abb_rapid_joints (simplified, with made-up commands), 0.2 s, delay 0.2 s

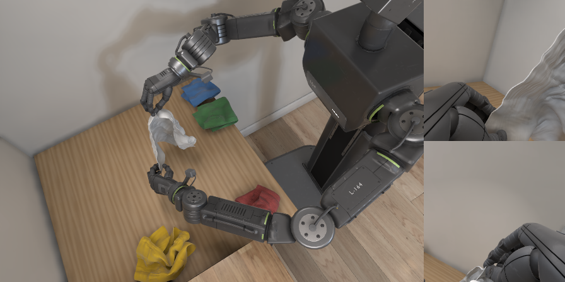R joints 63 42 -43 119 34 -73 58, 588 -119 1181, 47 29 -83, 86 3 50, 0, tips 12 40 102, 18 46 105, 2 47 104, -11 42 102, -23 43 92. L joints 68 21 -80 63 132 -25 -2, 637 -58 991, -21 -84 -51, -94 31 -12, 6, tips 13 -33 102, 17 -50 104, 3 -52 105, -11 -50 102, -23 -52 92. Torso joints 752. Base. Camera 567 368 1802, -11 -48 -87, -92 38 -9
T_ROB_R: MoveAbsJ [63.0,41.7,-43.5,118.5,34.4,-72.7,57.8], v10, fine, tool0;
T_ROB_R: g_MoveTo 0.0;
T_ROB_R: Set_thumb [12.1,40.1,101.7];
T_ROB_R: Set_index [18.1,46.4,104.9];
T_ROB_R: Set_middle [2.5,46.7,103.9];
T_ROB_R: Set_ring [-10.7,41.7,102.2];
T_ROB_R: Set_little [-23.2,43.3,91.9];
T_ROB_L: MoveAbsJ [68.4,21.2,-80.3,63.1,131.9,-25.3,-1.5], v10, fine, tool0;
T_ROB_L: g_MoveTo 5.9;
T_ROB_L: Set_thumb [13.5,-32.5,102.2];
T_ROB_L: Set_index [17.4,-49.8,104.1];
T_ROB_L: Set_middle [3.1,-52.3,104.5];
T_ROB_L: Set_ring [-10.6,-50.0,102.5];
T_ROB_L: Set_little [-23.1,-51.8,91.9];
Set_torso [752.1];
Set_base [0.0,0.0,0.0];

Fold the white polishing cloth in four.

T_ROB_R: Set_thumb [17.7,66.3,84.4];
T_ROB_R: Set_index [16.3,27.6,95.7];
T_ROB_R: Set_middle [3.7,38.1,99.8];
T_ROB_R: Set_ring [-10.7,41.6,102.2];
T_ROB_R: Set_little [-23.2,43.7,91.9];
T_ROB_L: g_MoveTo 0.0;
T_ROB_L: Set_thumb [15.1,-47.8,96.2];
T_ROB_L: Set_index [17.4,-41.1,100.8];
T_ROB_L: Set_middle [3.1,-47.7,102.9];
T_ROB_L: Set_ring [-10.6,-47.3,102.5];
T_ROB_L: Set_little [-23.1,-48.9,91.9];
Set_base [-0.1,0.0,0.0];
